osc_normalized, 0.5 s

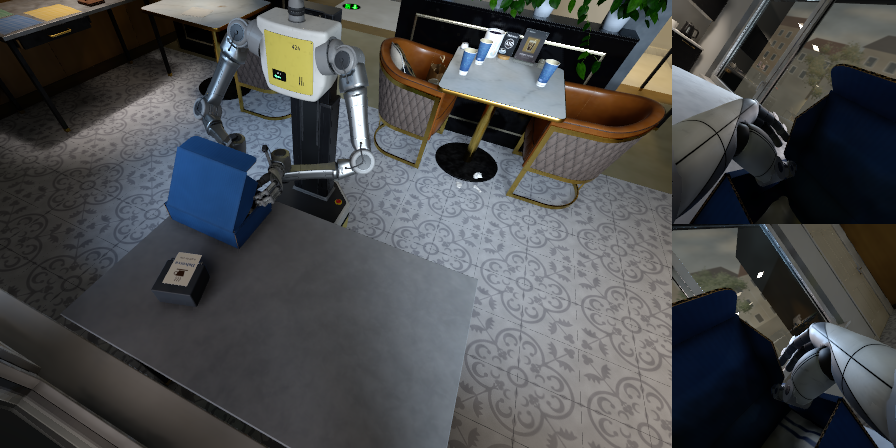R 639 -126 129, 93 32 -17, 36 -89 28, 30, tips 15 29 134, 24 76 134, 6 76 135, -11 72 131. L 639 142 129, 93 -32 -17, -35 -89 -28, 32, tips 15 -28 134, 25 -76 134, 6 -76 135, -11 -71 131. Base. Camera 1280 699 947, -61 -23 -76, -42 91 6

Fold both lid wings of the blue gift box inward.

[-0.224, -0.081, 0.040, 0.000, 0.000, 0.000, 0.46, 0.000, 0.000, 0.000, 0.004, -0.021, 0.008, -0.002, -0.009, -0.002, 0.000, 0.000, 0.000, -0.229, 0.076, 0.041, 0.000, 0.000, 0.000, 0.46, 0.002, -0.005, 0.006, -0.001, 0.016, 0.003, 0.006, 0.013, 0.006, 0.000, 0.000, 0.000, 0.000, 0.000, 0.000]
